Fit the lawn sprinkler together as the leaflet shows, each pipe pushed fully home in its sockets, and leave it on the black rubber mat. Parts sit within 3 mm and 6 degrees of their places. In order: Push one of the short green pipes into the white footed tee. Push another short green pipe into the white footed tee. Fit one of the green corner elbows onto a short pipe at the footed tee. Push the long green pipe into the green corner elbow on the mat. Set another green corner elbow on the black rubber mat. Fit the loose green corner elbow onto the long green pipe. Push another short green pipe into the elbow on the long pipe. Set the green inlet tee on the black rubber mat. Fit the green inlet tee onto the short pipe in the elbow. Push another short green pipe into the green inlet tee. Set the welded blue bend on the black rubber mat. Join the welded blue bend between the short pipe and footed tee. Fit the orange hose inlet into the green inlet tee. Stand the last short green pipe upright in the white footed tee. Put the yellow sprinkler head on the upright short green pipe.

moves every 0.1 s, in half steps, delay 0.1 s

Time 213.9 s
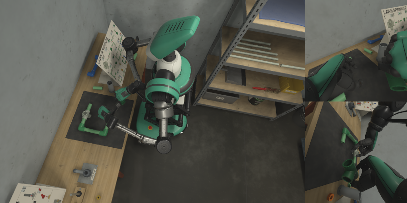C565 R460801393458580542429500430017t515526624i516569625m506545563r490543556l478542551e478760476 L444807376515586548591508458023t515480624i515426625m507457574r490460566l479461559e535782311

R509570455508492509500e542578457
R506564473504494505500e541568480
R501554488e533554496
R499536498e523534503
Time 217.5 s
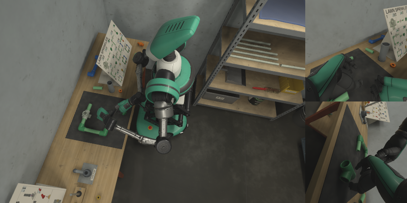C565 R461821384452580537436497423030t515516624i515577625m506543573r490540563l478539558e497790470 L442807372515586549591508458023t515480624i515426625m507457574r490460566l479461559e535782311

R495450498476502471500r500500502e483486516 L465500439
R481450506468502462500e470472535 L469500448
R471454515464502457500r500500501e462460554 L476500460
R467464519463502455500e473468558 L484500474
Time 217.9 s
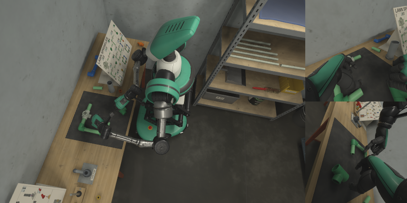C565 R461812383472594521435497424030t515515624i515578625m506543574r490540566l479539559e494787473 L435807360514586549590509458023t515480624i515426625m507457574r490460566l479461559e531782310

R464472522463502455500e493490553 L493500488
R461478526463502455500 L498500496
R457484527463502455500
R458490529464502457500
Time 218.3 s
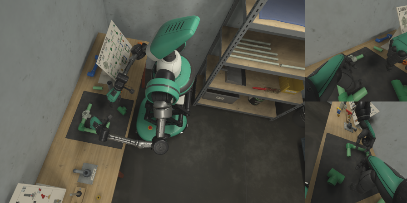C565 R454806387504600495433499425030t515515624i515578625m506543574r490540566l479539559e492784484 L434807358514586549590509458023t515480624i515426625m507457574r490460566l479461559e529781310

R467504530465502461500
R480520529470500465500
R499532518478500475500
R515538509486502484500
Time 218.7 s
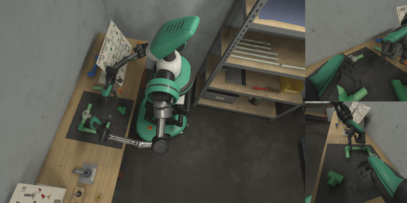C565 R449808392530591472433500426030t515515624i515578625m506543574r490540566l479539559e496788489 L434807358514586549590509458023t515480624i515426625m507457574r490460566l479461559e529781310

R520534502
R516526502497500499500
R509514500
hold
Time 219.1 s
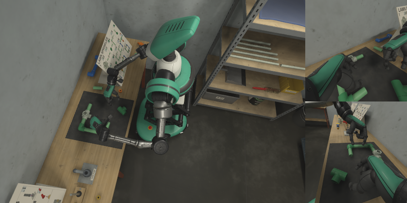C565 R452814392535588468432500426030t515515624i515578625m506543574r490540566l479539559e501792491 L434807358514586549590509458023t515480624i515426625m507457574r490460566l479461559e529781310

hold
hold
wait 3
R509514490500502500500
R518528481502504499500
